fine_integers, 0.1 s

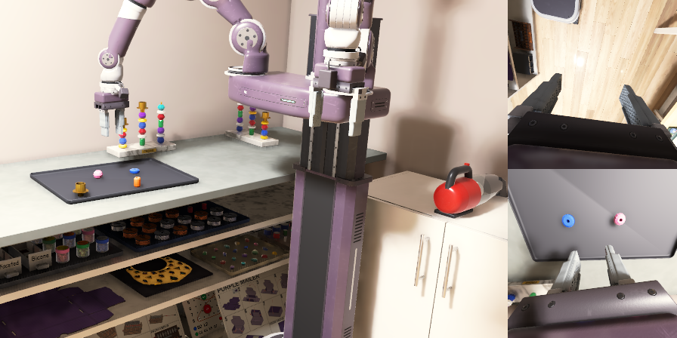R 342 -484 139, -1 0 -100, 100 7 -1, 42. L 325 364 308, 0 0 -100, 0 100 0, 94. Base. Camera 1281 1111 534, -67 -69 -26, -72 69 5
34157,-48366,13871,-21406,-22900,149,4160,32509,36443,30835,-2,-31396,0,9400,0,0,0

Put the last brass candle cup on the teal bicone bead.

36716,-46359,12967,-19560,-24531,36,4160,32512,36448,30828,-1,-31406,-3,9400,8,7,0
